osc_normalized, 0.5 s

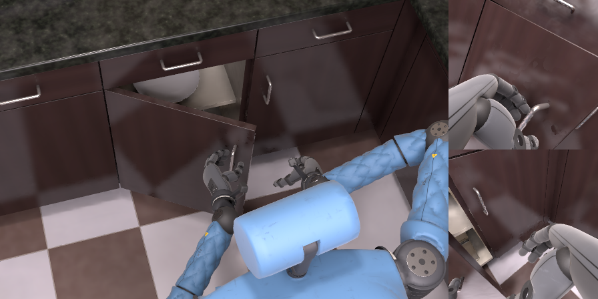R 597 -162 579, 38 49 -78, 54 -81 -24, 63, tips 16 7 124, 27 86 125, 6 87 125, -16 87 121. L 698 -42 536, 57 -71 -42, -78 -62 0, 34, tips 17 -21 123, 26 -72 125, 6 -72 125, -15 -73 121. Camera -203 326 2255, 47 -18 -86, -28 -96 5

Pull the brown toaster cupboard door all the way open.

[0.005, 0.004, -0.003, 0.000, 0.000, 0.000, -0.32, 0.000, 0.000, 0.000, 0.000, 0.000, 0.000, 0.000, 0.000, 0.000, 0.000, 0.000, 0.000, 0.001, 0.005, 0.007, 0.000, 0.000, 0.000, 0.47, -0.001, -0.030, 0.000, 0.001, 0.024, -0.001, 0.000, 0.029, 0.003, 0.003, 0.031, 0.000]
